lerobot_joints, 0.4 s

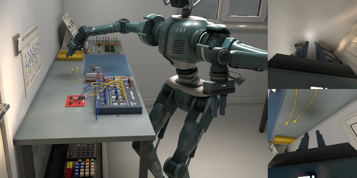R joints 113 103 -116 103 -132 75 75, 355 -667 153, 24 -57 -78, 93 37 1, 26. L joints 125 95 -117 120 -99 100 -81, 330 463 179, 4 17 -99, 97 -26 0, 26. Torso joints 383. Base. Camera 1180 989 628, -60 -72 -36, -78 63 4
{"right_j1.pos": 112.8, "right_j2.pos": 102.8, "right_j3.pos": -115.8, "right_j4.pos": 102.9, "right_j5.pos": -132.3, "right_j6.pos": 75.3, "right_j7.pos": 75.3, "right_grip.pos": 23, "left_j1.pos": 124.6, "left_j2.pos": 95.5, "left_j3.pos": -117.2, "left_j4.pos": 120.4, "left_j5.pos": -98.9, "left_j6.pos": 99.8, "left_j7.pos": -80.7, "left_grip.pos": 24, "t1.pos": 382.7, "forward.pos": 0.0, "left.pos": 0.0, "turn_left.pos": 0.0}

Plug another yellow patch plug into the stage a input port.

{"right_j1.pos": 105.3, "right_j2.pos": 87.9, "right_j3.pos": -124.7, "right_j4.pos": 80.1, "right_j5.pos": -128.9, "right_j6.pos": 80.4, "right_j7.pos": 106.9, "right_grip.pos": 23, "left_j1.pos": 124.7, "left_j2.pos": 95.4, "left_j3.pos": -117.1, "left_j4.pos": 120.3, "left_j5.pos": -98.7, "left_j6.pos": 100.0, "left_j7.pos": -80.7, "left_grip.pos": 24, "t1.pos": 381.3, "forward.pos": 0.0, "left.pos": 0.0, "turn_left.pos": 0.0}
